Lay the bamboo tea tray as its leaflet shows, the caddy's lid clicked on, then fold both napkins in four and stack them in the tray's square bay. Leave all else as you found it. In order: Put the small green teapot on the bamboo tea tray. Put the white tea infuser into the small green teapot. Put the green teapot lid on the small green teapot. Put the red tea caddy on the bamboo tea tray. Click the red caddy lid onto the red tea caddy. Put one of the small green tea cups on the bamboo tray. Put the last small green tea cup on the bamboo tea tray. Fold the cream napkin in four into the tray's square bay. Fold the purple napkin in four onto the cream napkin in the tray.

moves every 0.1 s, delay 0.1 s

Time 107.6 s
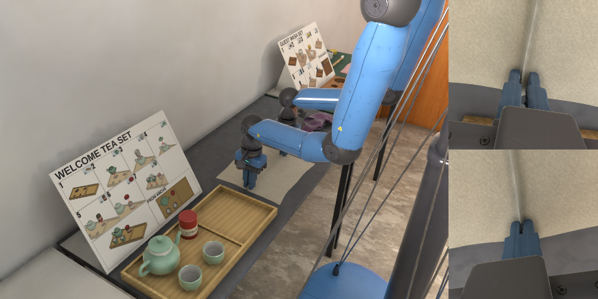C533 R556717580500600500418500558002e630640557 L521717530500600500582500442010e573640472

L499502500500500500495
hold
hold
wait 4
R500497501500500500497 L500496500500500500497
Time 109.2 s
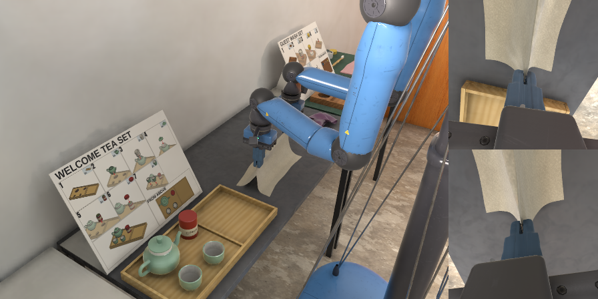C533 R557692585498600501410498543002e633641557 L531692529500600502591501457002e580641464

R503484515502482500500 L540484502502482499500
R503486513502482501500 L541485503502482499500
R503485512502482501500 L541486504502482499500
R502485510502482501500 L541486505502481499500
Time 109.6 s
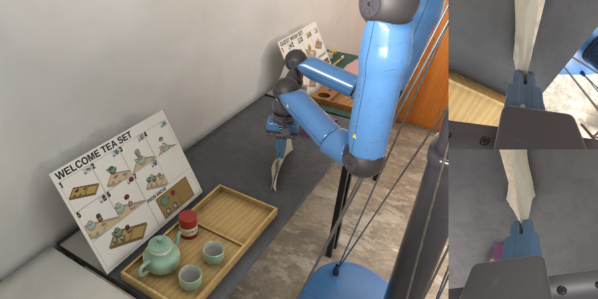C533 R559685591497600503401496516002e632641557 L549684530500600505599501483002e584641457

R502486509501482501500 L541486506502481499500
R501489508501483501500 L540488508501482499500
R499494506500484500500 L536494508500484499500
R494510502498489497500 L519510504496489498500
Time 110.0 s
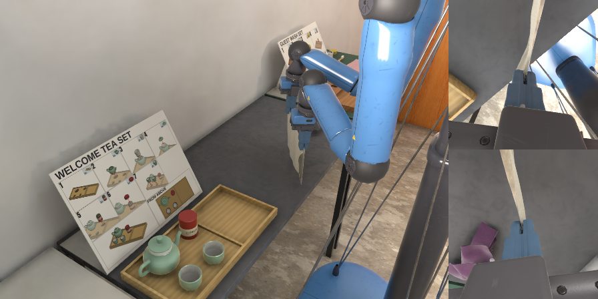C533 R559679595494600504401494489002e632641558 L566679533499600507599501511002e583641453

R488525499497495494500 L499526500494494497500
R480529497499499493500 L484531497495498496500
R474527496501500494500 L476529495498500496500
R472525495501500496500 L473527493500500496500
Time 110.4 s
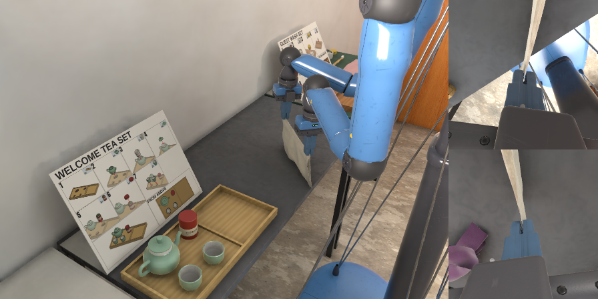C533 R551691594504600501402504481002e622639562 L563690533504600501598496518002e583641456

R473524494501500496500 L473526492501500496500
R474524494501500496500 L472525493501500496500
R473524495501500497500 L473525493500500496500
R472524496501500497500 L472526493500500496500
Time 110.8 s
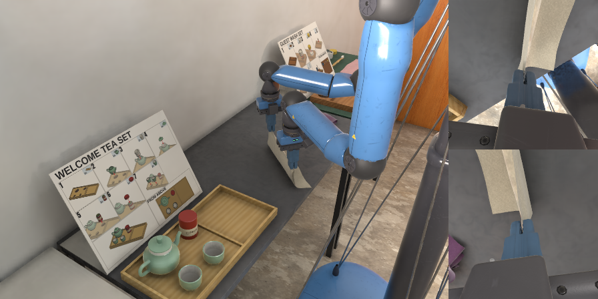C533 R541701592510599501402510482002e608634565 L553700531510600502598490518002e583641459

R472524495501500496500 L472526494501500496500
R475522496502500496500 L475523494501500496500
R478519496502500497500 L479520494500500496500
R482515496501500498500 L482518495500500497500
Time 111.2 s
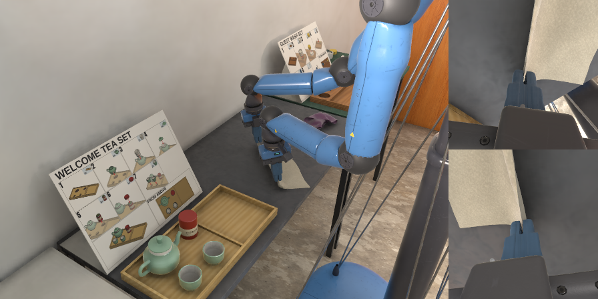C533 R528712590517598503403518482002e589624568 L540712529517598503597482518002e580641465

R486511497 L486514496
R491507499500500499500 L491508497500500499500
hold
L499501499
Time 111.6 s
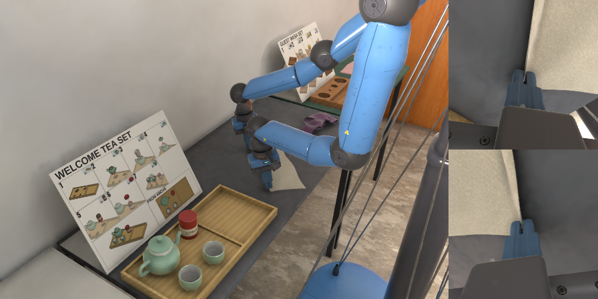C533 R524716589519598503404520482002e577613570 L536716528519598504596480518002e577641468

hold
hold
R501500500500500500522 L501500499500500500522
hold
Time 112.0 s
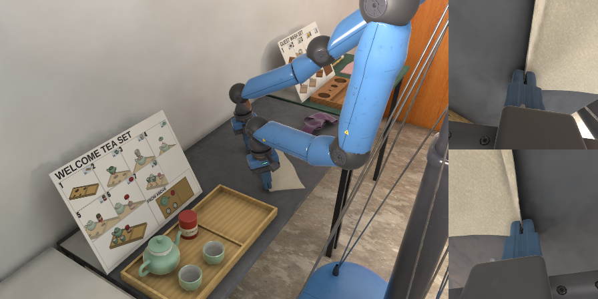C533 R524716589519598503404519482002e577613570 L536716528519598504596480518002e577641468

R500500501
hold
hold
hold
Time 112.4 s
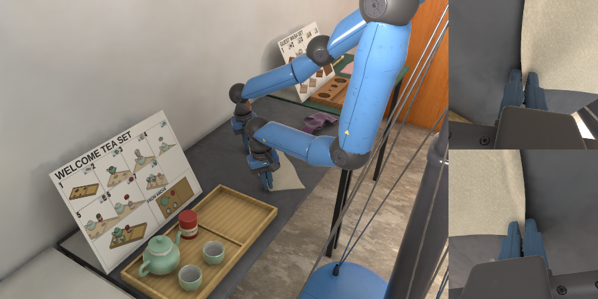C533 R524716589519598503404519482022e576613570 L536716527519598504596480518022e578641467

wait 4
R500500499
hold
hold
R499494500500500501500 L498494500499500501500
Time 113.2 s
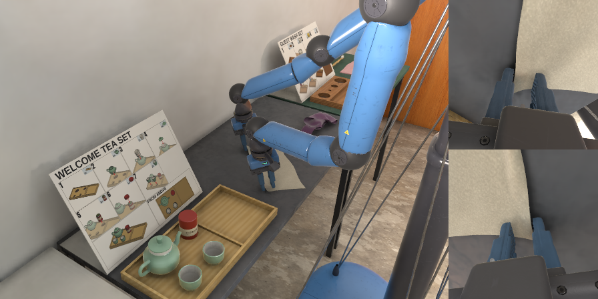C533 R524716589519598503404519482024e576613570 L536716527519598504596480518024e577641468

R499487500500501502516 L497488499499501502516
R504482501500503503500 L497482499500503503500
R508478502499506504500 L496478498500505504500
R513477502499508505500 L496476498499508505500
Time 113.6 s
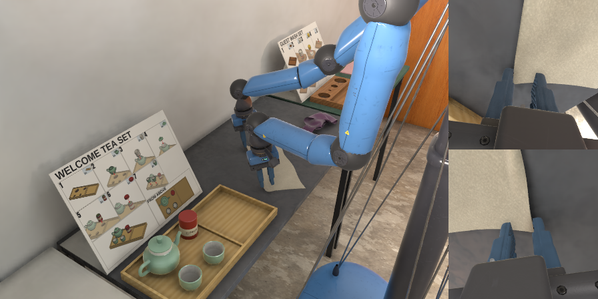C533 R525708589515599502402515486033e589624568 L534708527515599503598485514024e579641466

R522478504500512504500 L496478499499512504500
R531480505500516503500 L495480500499515504500
R535482505500517504500 L496482502500517504500
R537484504500517504500 L496484503500518503500
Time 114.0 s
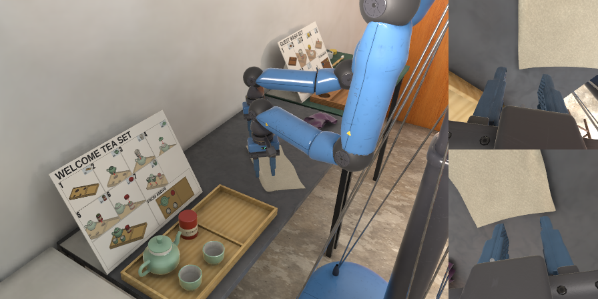C533 R537699591508600500401508507040e608634565 L532699527508600500599492492040e579641466

R537485503500518503500 L496484503500517503500
R536485501500518502500 L496484505501517504500
R535485499500518502500 L496485507501517503500
R534486497501518502500 L495486509501517502500
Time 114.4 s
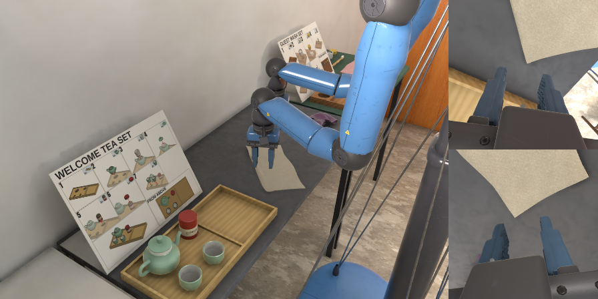C533 R551693591503600499405503530040e624639561 L531693529504600499595496469040e578641468

R530489494501518502500 L493489511502518502500
R525492490500518502500 L491492513502518501500
R520496487499518501500 L491495515502517500500
R515499485499518501500 L490498517503517499500
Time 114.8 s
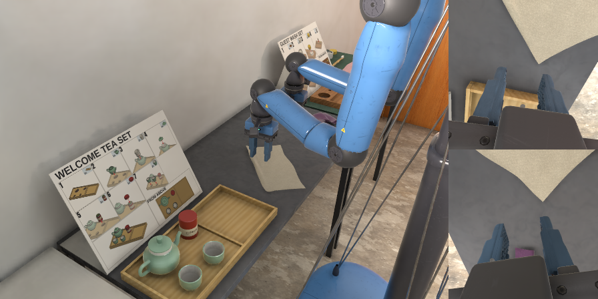C533 R564688587499600499419500558040e636641555 L527688535502600501581499442040e575641472

R510500483499517501500 L491500518503517499500
R507501481499517501500 L492501518502517498500
R505502481498517501500 L494501518502517498500
R504502481498517501500 L495501518502517498500
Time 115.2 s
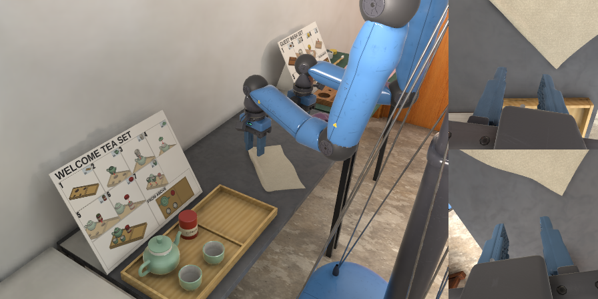C533 R567689580497600498434500576040e643641553 L524689542505600503566499425040e569639478

R502502481499517501500 L497501518502517497500
R500501482499517502500 L498501518502517497500
R499501482499518502500 L499501517502518498500
R498502483499517502500 L501501516502517498500
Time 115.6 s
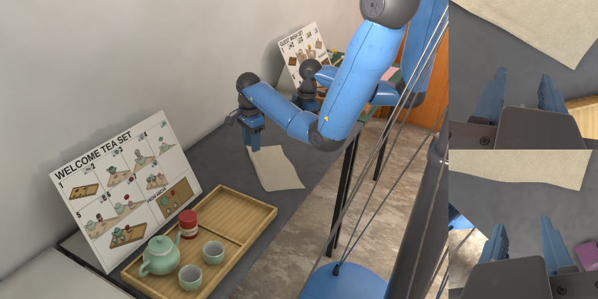C533 R567689571494600498460500592040e648641552 L523690551511599504540500408040e565637485

R496502485499515502500 L502501515501515497500
R497501488499513501500 L502501512501513497500
R497501491499510501500 L502501508501510498500
R498500495499506501500 L502500505501506499500
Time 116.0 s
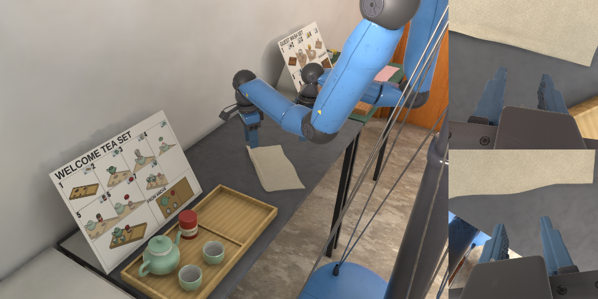C533 R566690566492600498478500598040e649641552 L523690556515599503522500402040e562635490

hold
R500500499
hold
hold
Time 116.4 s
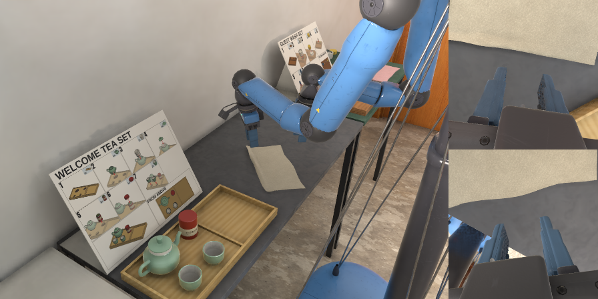C533 R565690565491600498481500598040e649641552 L524690557516599503519500402040e562635490

hold
R500500500 L500501500
R500505500501501499500 L502506501
R499512499501501497500 L505512501500501500500
R498523498501502496500 L510523502500502499500
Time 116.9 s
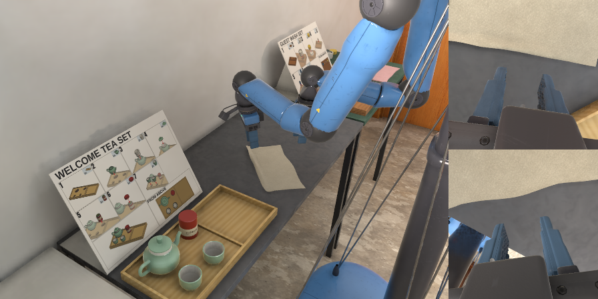C533 R565694564494600499482500598040e648641552 L525694557516599503518500402040e562635490

R497533497501503494500 L513534504500503498500
R497537497501503494500 L514537504500503498500
R497535498501502495500 L512534503501502499500
R497529499500501497500 L508528502501501499500
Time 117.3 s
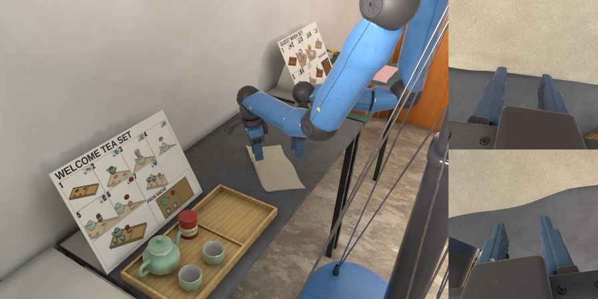C533 R564710563503600500486500599040e642641554 L531710559519598502514500401040e563635492

R498523499500501499500 L505521501
R499517499 L503515501
R500512499500500500500 L502512500
R500506500 L500506499
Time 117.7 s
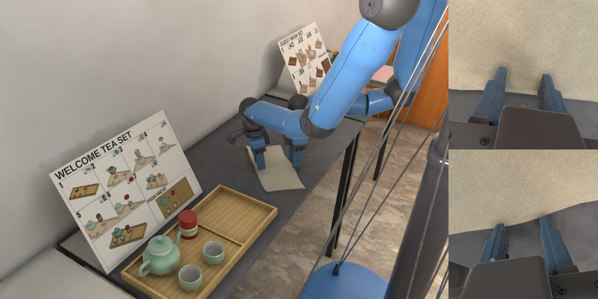C533 R563717563503600500487500599040e639641554 L532716559519598503514500401040e562634494

R500502500 L500501499500501500500
hold
L500501500
hold
hold
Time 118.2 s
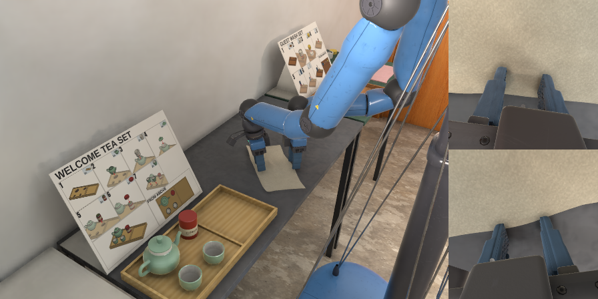C533 R563717563503600500487500599040e639641554 L532717559519598502513500401040e562634494

hold
R500501500
R500502500 L500502500
hold
R501502500500500500490 L500503500500500500490
R501502500500500499490 L499503500500500500490
R501502500500500499490 L499503499500500500490
hold
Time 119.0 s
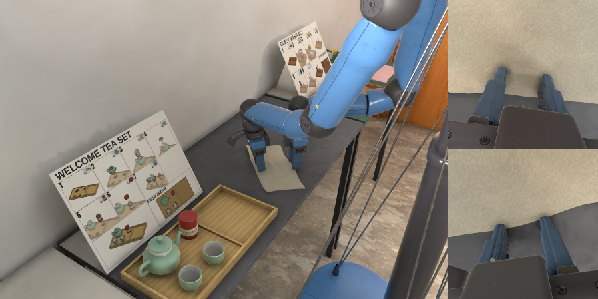C533 R563717563503600500487500599036e639641554 L532717559519598503513500401040e562634494

R501503501500500500490
R501503501500500500490 L500502500500500500490
R501502500500500499490 L500502500500500500490
R501502500500500499490 L499503500499500500490
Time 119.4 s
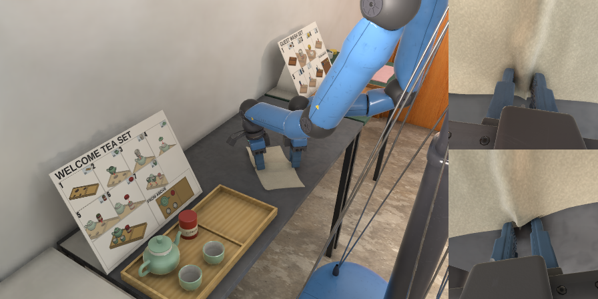C533 R564717563502600500487500599016e639641554 L532717559519598503513500401021e562634493

R501503500500500499492 L499503500499500500490
R501503501500500499495 L500503499500500500494
L500502499500500500495
R500503501500500499495
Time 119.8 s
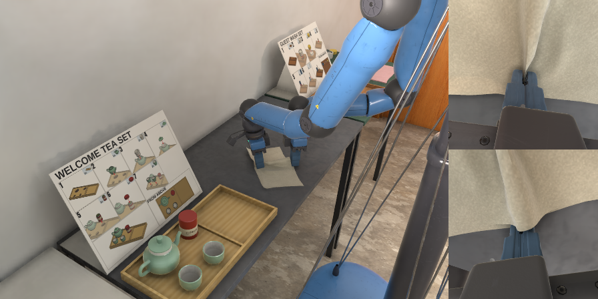C533 R564717563503600500487500599002e639641554 L532717559518598502513500401003e562634494

L500503500
hold
hold
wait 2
R501496501501500500506 L500496500500500499497
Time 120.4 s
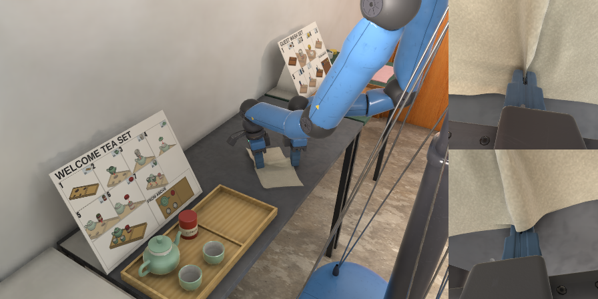C533 R564717563503600500487501599002e639641554 L532717559518598502513500401003e562634494

R501487501 L500488500
R500472500500500501500 L499473501
R500459499500500502500 L500460500500500500506
R500451499 L501451499
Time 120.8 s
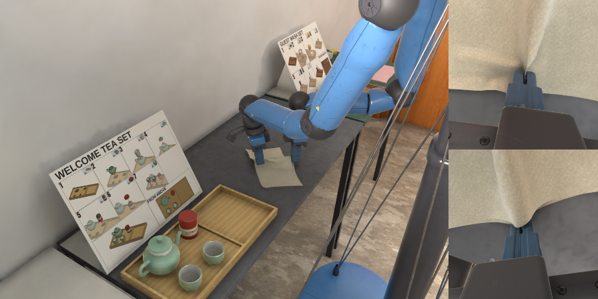C533 R563709563501600500487500599002e642641554 L532708559519598503513500401002e563635491

R499448500500499501500 L499448499500498500500
R490450504500494502500 L491451498499494500500
R480456508500489502500 L483457496499489500500
R472469511500485501500 L477470494499485500500
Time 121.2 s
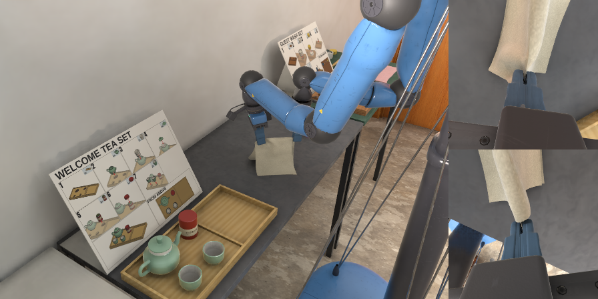C533 R560684565498600501478499598002e638641554 L528684558518598504522500402003e563635490

R467483512499482501500 L473484493499482500500
R465490512499481501500 L473490493500481501500
R465492512500481501500 L475492493500481501500
R465493512500481501500 L476493494499481501500
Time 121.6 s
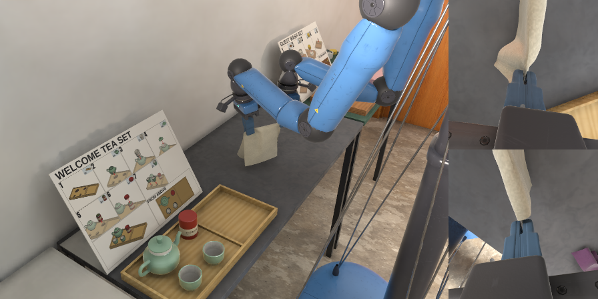C533 R544679570497600499451500587002e623639557 L517679555516598509549500413003e559635490

R465493511500481501500 L476493494499481501500
R464493510500482501500 L476493494499481501500
R464493510499482501500 L477493495500482501500
R465493509499483500500 L479494496500483501500
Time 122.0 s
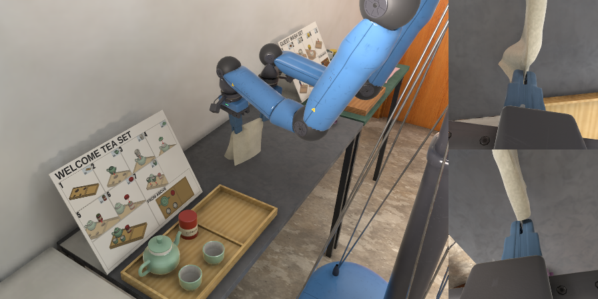C533 R529676575497600497429500570002e607634561 L506676553512599512571500430003e555633490

R469493507500485500500 L482495496499484501500
R478495505500489501500 L487496497499489501500
R487497503500493501500 L493497499500494500500
R494498502 L498498499500497500500
